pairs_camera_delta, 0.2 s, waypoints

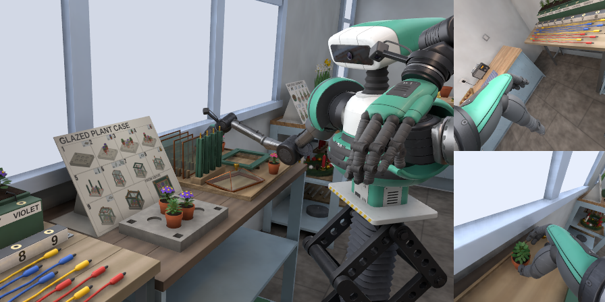R -110 -40 1937, -57 72 39, 7 -43 90, 58, tips 15 10 125, 24 84 125, 6 84 125, -10 40 66, -22 39 60. L 230 24 629, -4 97 26, 81 -12 57, 96, tips 15 12 123, 21 -106 124, 4 -106 125, -13 -107 122, -28 -104 102. Base. Camera 550, 5 -96 -26

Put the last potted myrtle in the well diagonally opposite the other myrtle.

R: position x=-9 y=+13 z=+3 rotation rx=+0.1 ry=+0.0 rz=+0.0 grip=-1 thumb thumb_x=+0 thumb_y=+1 thumb_z=+0 index index_x=+1 index_y=+1 index_z=+0 middle middle_x=+0 middle_y=+0 middle_z=+0 ring ring_x=+0 ring_y=+0 ring_z=+0 little little_x=+0 little_y=+0 little_z=+0 | L: position x=+0 y=+0 z=+0 rotation rx=+0.1 ry=+0.0 rz=-0.1 | base forward=+0 left=+0 turn_left=+0.0
